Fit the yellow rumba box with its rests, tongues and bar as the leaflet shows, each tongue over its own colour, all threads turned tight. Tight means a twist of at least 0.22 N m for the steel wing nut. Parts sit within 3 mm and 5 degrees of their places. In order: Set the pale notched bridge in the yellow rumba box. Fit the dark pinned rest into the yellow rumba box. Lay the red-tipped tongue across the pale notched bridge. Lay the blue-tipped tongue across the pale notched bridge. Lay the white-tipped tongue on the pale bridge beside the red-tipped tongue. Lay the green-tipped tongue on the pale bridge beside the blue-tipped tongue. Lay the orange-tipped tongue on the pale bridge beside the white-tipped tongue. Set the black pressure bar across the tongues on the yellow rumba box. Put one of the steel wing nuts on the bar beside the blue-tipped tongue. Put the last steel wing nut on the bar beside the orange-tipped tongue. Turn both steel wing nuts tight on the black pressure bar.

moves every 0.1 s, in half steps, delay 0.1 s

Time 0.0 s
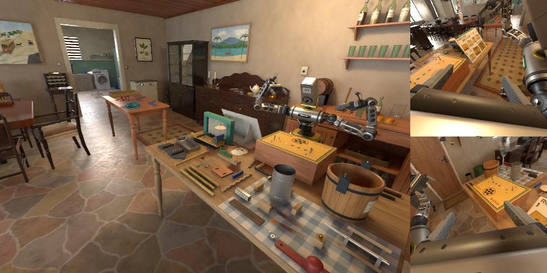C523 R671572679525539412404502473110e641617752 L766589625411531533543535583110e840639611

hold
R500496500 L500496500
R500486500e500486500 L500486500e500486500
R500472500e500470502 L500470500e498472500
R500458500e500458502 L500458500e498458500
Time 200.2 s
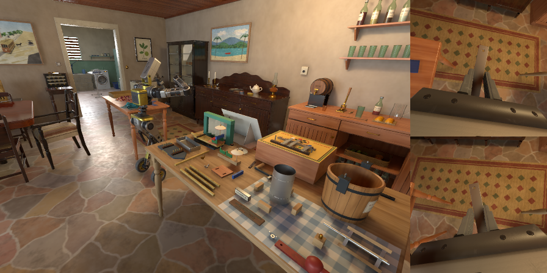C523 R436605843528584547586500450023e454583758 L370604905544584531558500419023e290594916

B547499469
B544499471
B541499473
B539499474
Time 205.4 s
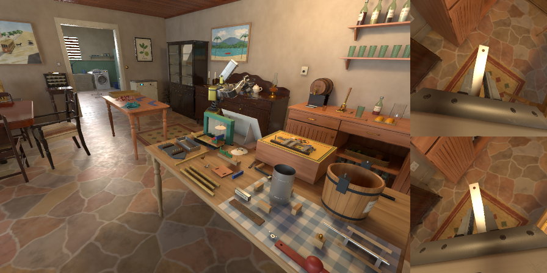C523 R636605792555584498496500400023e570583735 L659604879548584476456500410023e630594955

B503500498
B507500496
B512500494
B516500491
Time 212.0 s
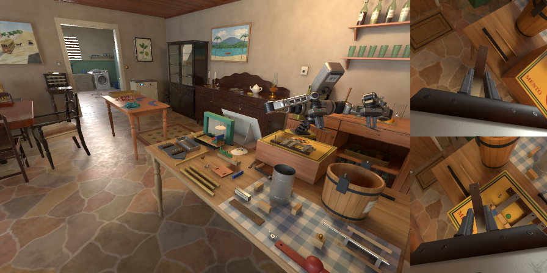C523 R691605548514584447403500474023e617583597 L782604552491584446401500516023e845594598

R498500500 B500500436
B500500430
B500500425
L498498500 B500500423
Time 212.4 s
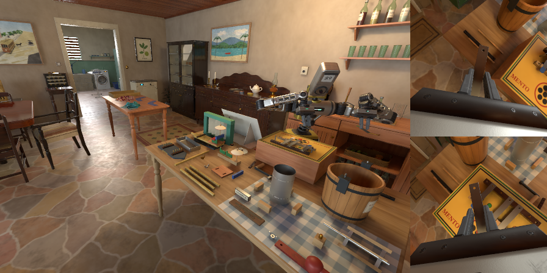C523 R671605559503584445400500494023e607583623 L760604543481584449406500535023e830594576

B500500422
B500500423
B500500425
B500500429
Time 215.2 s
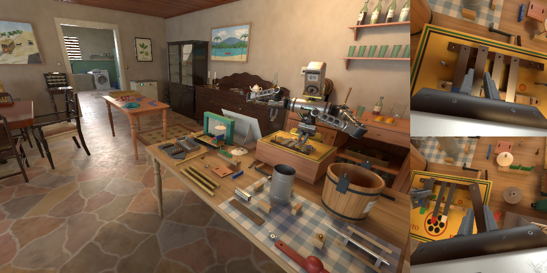C523 R632605599476584451410500543023e605583682 L666634546462586467434500575023e752607541

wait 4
L500500500
hold
hold
L498504502502500500500
L497506505
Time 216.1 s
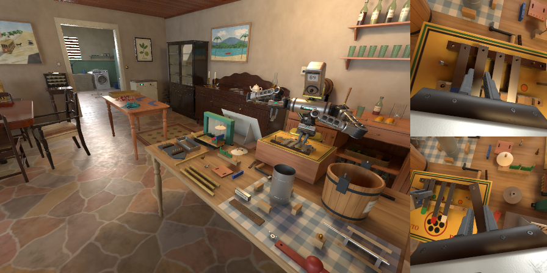C523 R631605599476584451410500543023e605583682 L666634546462587467434500575023e752607541

L496508503
L498510500
L500512500
L500512500
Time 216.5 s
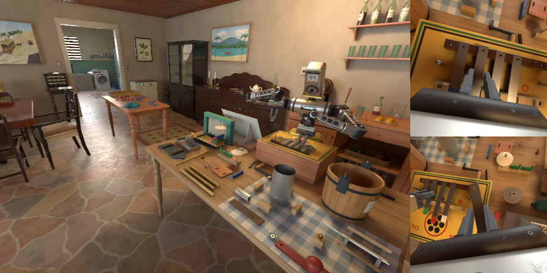C523 R631605599476584451410500543023e605583682 L666636546462587467434500575023e752608541

L500508500
hold
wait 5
R504506491500504500500 L502504500502500498514
R508516478500510500500 L502500500
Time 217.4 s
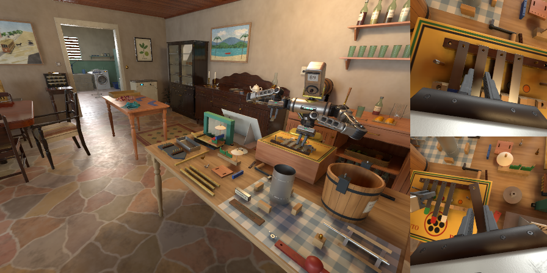C523 R632605599476584451410500543023e605583681 L666637546462587467434500575023e752608541

R517530460500516500500 L500488500500500500500
R525540445500524500500 L504468499
R529548434500528500500 L524450498
R530552430500530500500 L546434494498500502500
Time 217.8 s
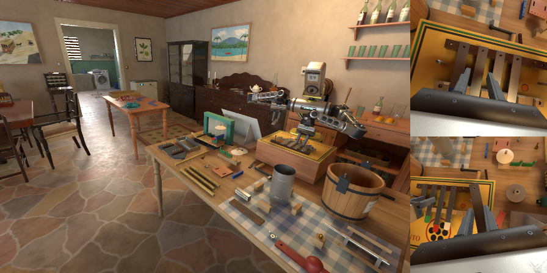C523 R636612589470584455417500556023e607583664 L667633547463587468434500575037e753605541

R530554430500532500500 L568432492
R531554434498530500500 L582436491498500502500
R522556451498522500500 L586440491498500502500
R513556473500512500500 L586440491496502503500
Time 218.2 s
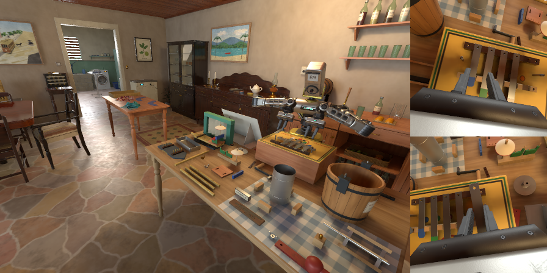C523 R642624574460584463431500573023e614587645 L682618545461586466434499575037e767600538

R504546491 L584444493
R502534498 L578448492498500500500
R500516500 L558460494
L534476498500500500500
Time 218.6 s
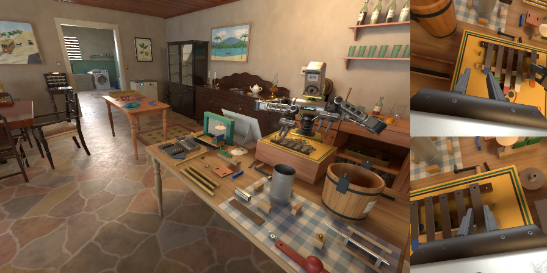C523 R643633572459584464434500575023e614591643 L699606543459584465434500576037e781595539

L516490497
hold
R500500500
L500500500
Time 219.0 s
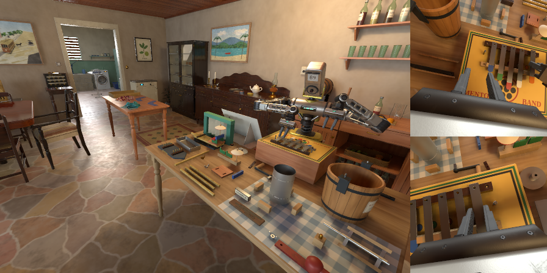C523 R643633572459584464434500575023e614591643 L702604542459584465435500576037e783595540

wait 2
R500504498498502500500
R499506496
R500508498
R500510500
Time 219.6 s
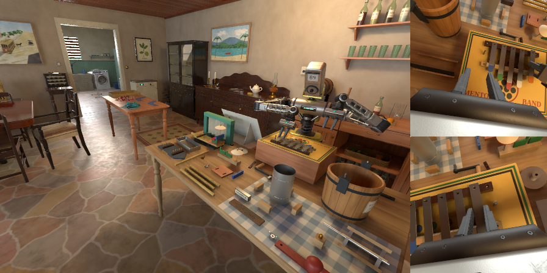C523 R643634572459584464435500576023e614592643 L702604542459584465435500576037e783595540

R500512500
R500512500
R500508500e502498500
Re500494500
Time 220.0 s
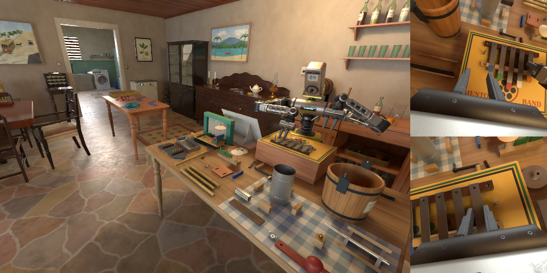C523 R643637572459583464435500576023e614593643 L702604543459584465435500576037e783595540

hold
hold
hold
hold
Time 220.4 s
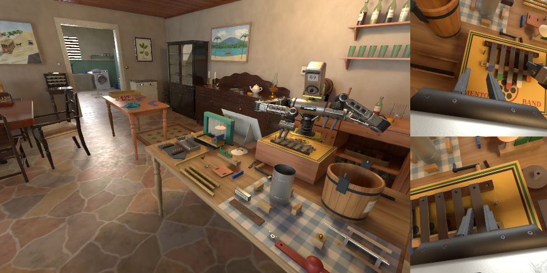C523 R643637572458583464434500576023e614592643 L702604543459584465435500576037e783595540

hold
R500502500500500500514 L505504493500496500495
R500500500 L511512484500490500500
R500490500 L521524472500480500500
R498474502 L532532464500472500500
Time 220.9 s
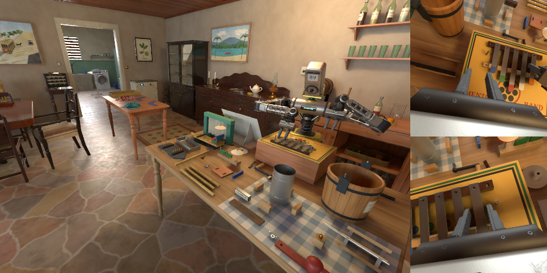C523 R643636572459583464434500576037e614592643 L705607539462584462429500570032e786596540

R492452514500494500500 L539538456500466498500
R487436529500486500500 L540540452502464498500
R478434545500478500500 L540540452502464500500
R470436558500472500500 L542540452500464500500
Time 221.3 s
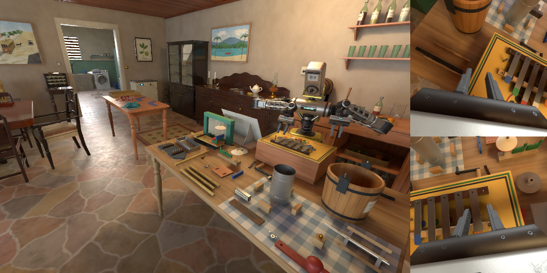C523 R640624578462583460427500569037e611587651 L713616529474585454413500549032e793599542

R467436563502470500500 L542540452500464498500
R469438565502470500500 L540540454500464500500
R472442560500472500500 L540540454500464500500
R473448554500476500500 L542540454502464500500
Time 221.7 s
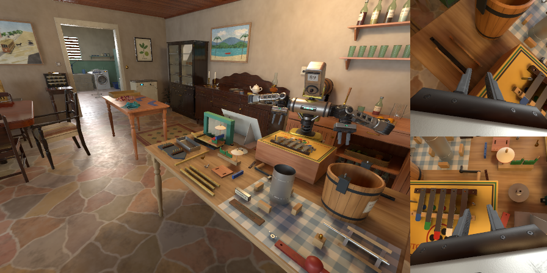C523 R633610592472583453414500551037e606584672 L723625519487585449403500524032e798601545

R480462538500482500500 L542540454502464500500
R488478523500488500500 L540540454500464500500
R494490511 L540540454500464498500e507502503
L540540454502464500500
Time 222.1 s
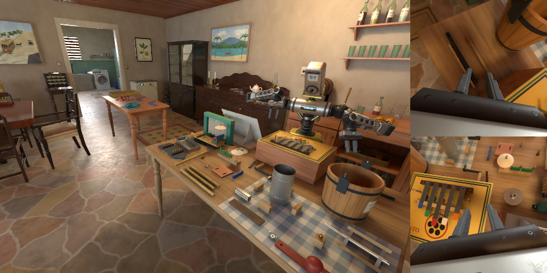C523 R630604598477583450409500542037e605583682 L732633508502586448400500497032e800603546

L540538454502464500500
L543540456500464500500
L541540456500464500500
L541540456500464500500
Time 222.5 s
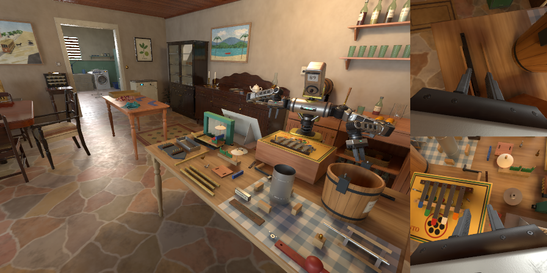C523 R630604598477583450409500543037e605583681 L741642498516586452405500469032e800605546

L539540456500464500500
L539540458500466500500
L538538461500466500500
L534536463500470500500
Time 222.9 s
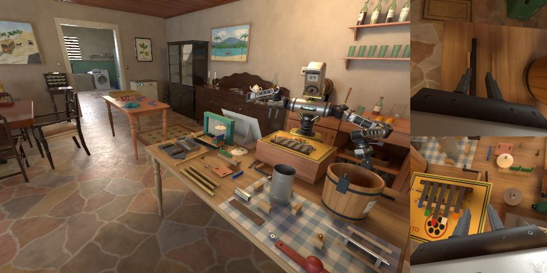C523 R630604598477583450410500543037e605583681 L749651489528586458416500445032e798608546

L526526473500478500500
L517514483500486500500
L507506493
L502502498500498500500
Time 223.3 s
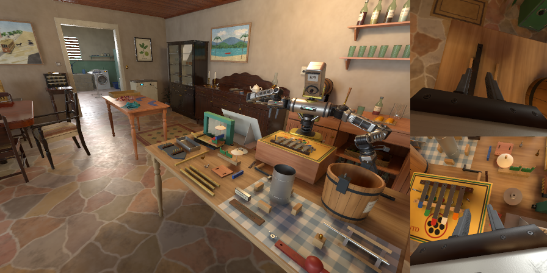C523 R630605598477583450410500543037e605583681 L753655485533586462423501436032e796609545

hold
hold
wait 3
L507506493
L515512483
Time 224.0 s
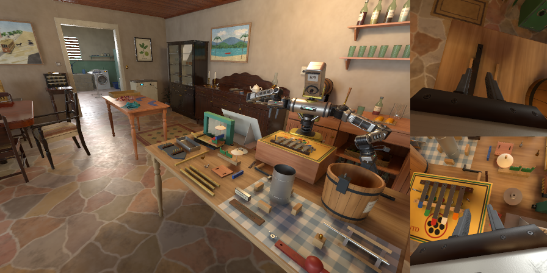C523 R630605598477583450410500543037e605583681 L754655484533586462424501435032e796609545

L529526468
L541536456500500502500
L549544446
L553548442
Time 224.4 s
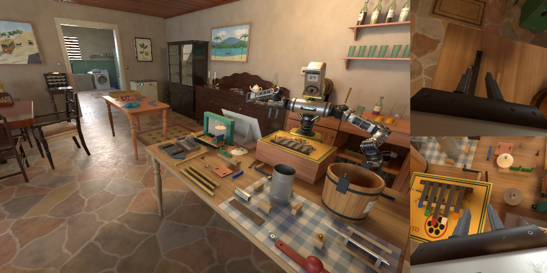C523 R630604598477583450410500543037e605583681 L762663475532587463424500435032e796610546

L547552447
L541552456
L524552473
L508552490
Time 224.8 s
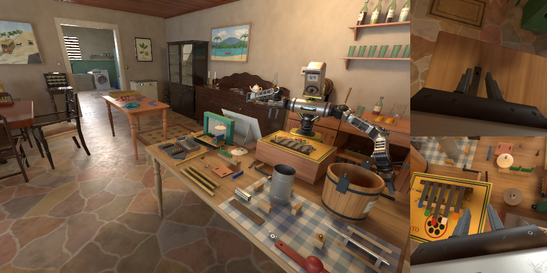C523 R630604598477583450410500543037e605583681 L771674466532587463424500435032e793614545

L500540498
L500524500498500500500
hold
L498502500
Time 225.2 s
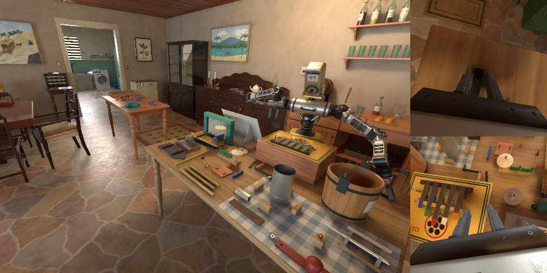C523 R630604598477583450410500543037e605583681 L771680466532587462424500435032e792616546

hold
L500500500500500500468
L500500500
hold
hold
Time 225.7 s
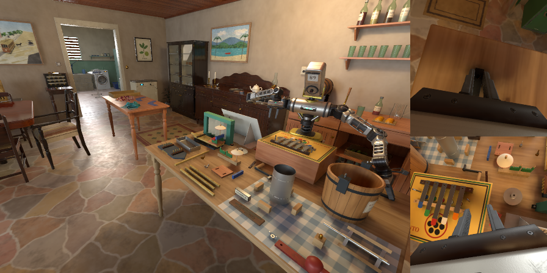C523 R630605598477583450410500543037e605583681 L771680466532587462424500435020e792616546

hold
hold
L493500495
L486500490
L481498485
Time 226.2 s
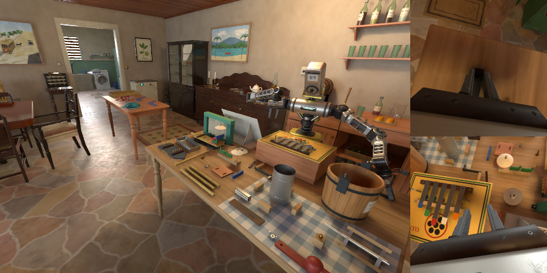C523 R630604598477583450410500543037e605583681 L770680465532587462423500436020e790617545

L478498482
L479498484
L484496489
L491496494
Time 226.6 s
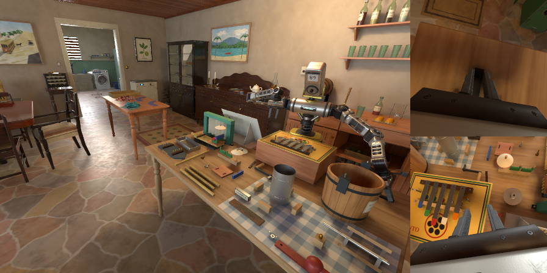C523 R630605598477583450410500543037e605583681 L765680462532587462423500436020e784617544

hold
L500498500
hold
R500500500
L500498500500500500512
hold
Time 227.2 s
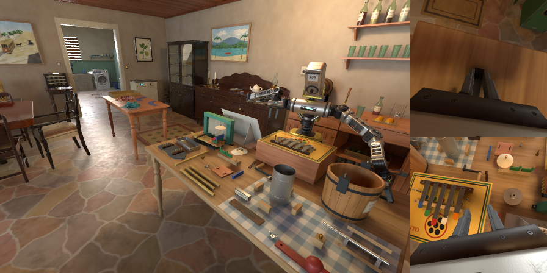C523 R630604598477583450410500543037e605583681 L765680461532587462423500436020e783617544

hold
hold
L500498500
L500486500
L498468502
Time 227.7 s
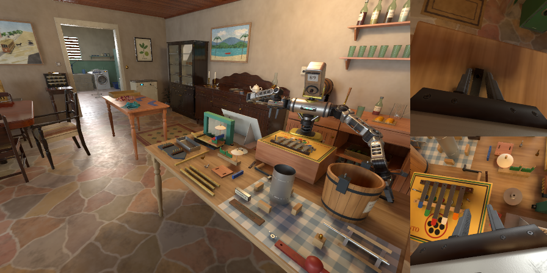C523 R630605598477583450410500543037e605583681 L765679461532587462423500436032e783616543

L487446517500500500503
L472434534
L453444557
L438462574
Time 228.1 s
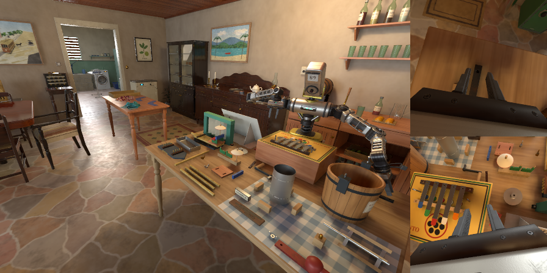C523 R630604598477583450410500543037e605583681 L761667466532587461423500436035e789613544

L431474581
L429476582
L430476584e487498496
L430476584e479498494
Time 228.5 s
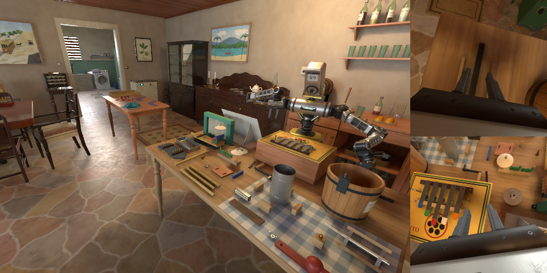C523 R630604598477583450410500543037e605583681 L746661484532587461423500436035e789612544

L431476580
L434478575e466498490
L451484556e470488489
L470490536e480484491
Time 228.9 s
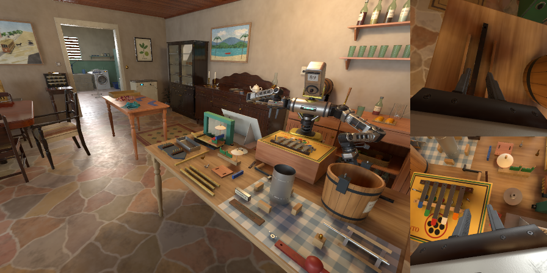C523 R630605598477583450410500543037e605583681 L732656500532587461423499436035e783611542

L487496517
hold
hold
hold
hold
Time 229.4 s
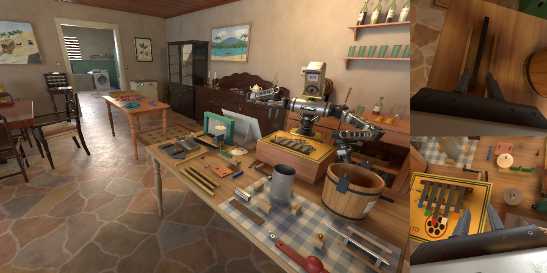C523 R630604598477583450410500543037e605583681 L730655504532587462423500436035e782610541

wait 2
L506508491
L516520479
L534536461
L548550449
